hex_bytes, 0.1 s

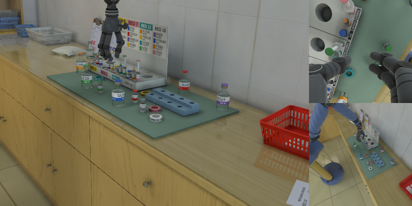R -183 376 1664, 1 100 2, -56 2 -83, 39, tips 0 -31 177, 15 30 178, -15 30 178. Base. Camera 544, 1 34 94, 100 -4 0

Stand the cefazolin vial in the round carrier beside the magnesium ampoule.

8F68A88307FE800753BDD800800800800800800800800800800800800
